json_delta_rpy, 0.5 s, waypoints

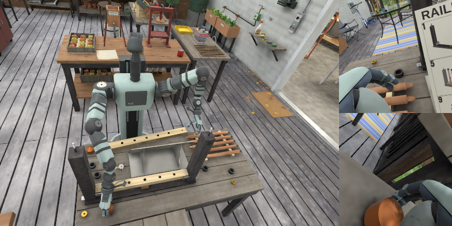R 679 -223 676, 0 -1 -100, 94 -33 0, 43, tips 12 11 104, 20 67 105, 6 67 105, -8 35 47. L 300 403 821, 21 -45 -87, -90 -43 0, 73, tips 13 3 105, 20 -83 105, 5 -83 106, -8 -34 55. Base. Camera 1093 -147 1814, -67 29 -68, 26 95 15

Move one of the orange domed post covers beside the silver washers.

{"right": {"position": {"x": -27.4, "y": 5.2, "z": 90.4}, "rotation": {"roll": -4.1, "pitch": 2.6, "yaw": 15.0}, "grip": 0.36, "thumb": {"thumb_x": 0.6, "thumb_y": 17.8, "thumb_z": -3.0}, "index": {"index_x": -0.9, "index_y": -8.4, "index_z": -1.0}, "middle": {"middle_x": -0.1, "middle_y": -9.8, "middle_z": -2.0}, "ring": {"ring_x": 0.0, "ring_y": 0.8, "ring_z": -0.7}}, "left": {"position": {"x": -0.6, "y": -1.0, "z": 0.7}, "rotation": {"roll": 0.1, "pitch": 0.0, "yaw": 0.0}, "thumb": {"thumb_x": -0.1, "thumb_y": 0.1, "thumb_z": 0.0}, "index": {"index_x": 0.1, "index_y": 0.0, "index_z": 0.0}, "middle": {"middle_x": 0.0, "middle_y": 0.2, "middle_z": 0.0}, "ring": {"ring_x": 0.0, "ring_y": 0.0, "ring_z": 0.1}}, "base": {"forward": -0.1, "left": 0.2, "turn_left": 0.0}}
